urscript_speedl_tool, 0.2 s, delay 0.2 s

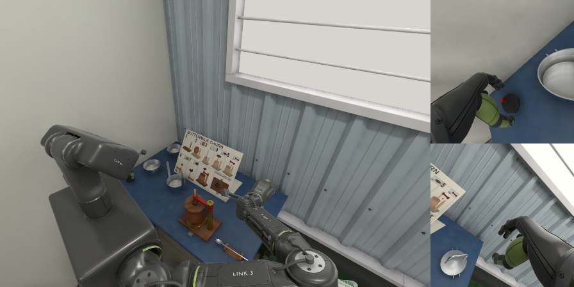R 212 679 590, 32 86 40, 47 -51 72, 44, tips 15 17 124, 24 76 125, 6 76 125, -10 40 66, -21 39 60. L -518 905 930, 1 100 -1, 73 -1 -69, 72, tips 15 -3 124, 23 -90 125, 7 -90 126, -10 -40 66, -22 -39 60. Base. Camera 961, 1 58 81, 100 -2 0

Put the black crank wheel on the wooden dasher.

speedl(in_tool([0.000, 0.001, 0.002, 0.00, 0.00, 0.00]), a=5) # right
rq_move(138) # right
set_thumb([0.000, 0.000, 0.000]) # right
set_index([0.000, 0.000, 0.000]) # right
set_middle([0.000, 0.000, 0.000]) # right
set_ring([0.000, 0.000, 0.000]) # right
set_little([0.000, 0.000, 0.000]) # right
speedl(in_tool([-0.001, -0.004, 0.061, 0.04, -0.02, 0.00]), a=5) # left
rq_move(104) # left
set_thumb([0.001, -0.012, 0.000]) # left
set_index([0.000, 0.016, 0.000]) # left
set_middle([0.000, 0.015, 0.000]) # left
set_ring([0.000, 0.000, 0.000]) # left
set_little([0.000, 0.000, 0.000]) # left
set_base([0.000, 0.000, 0.00])
